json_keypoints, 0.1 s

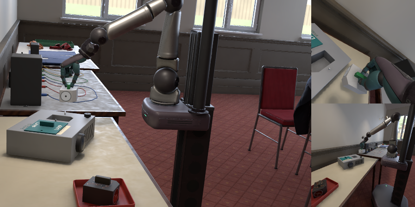R 489 58 201, 0 0 -100, 99 -12 0, 0, tips 15 37 124, 16 58 125, 7 45 63, -10 43 56, -22 42 51. Camera 473 1743 539, -20 -95 -23, -98 19 9
{"arm": {"points": [489.7, 58.7, 320.5, 479.3, 59.7, 200.6, 499.3, 57.3, 200.5], "thumb": [15.0, 36.5, 124.2], "index": [16.1, 58.5, 125.4], "middle": [6.7, 44.8, 62.5], "ring": [-10.1, 43.3, 55.8], "little": [-22.0, 42.0, 51.0]}}

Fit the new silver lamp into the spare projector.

{"arm": {"points": [494.3, 94.6, 321.0, 485.1, 91.6, 200.9, 504.6, 96.2, 201.0], "thumb": [16.8, 48.6, 120.1], "index": [17.9, 46.4, 121.3], "middle": [6.6, 45.0, 63.3], "ring": [-10.2, 43.6, 55.5], "little": [-21.6, 42.1, 51.2]}}
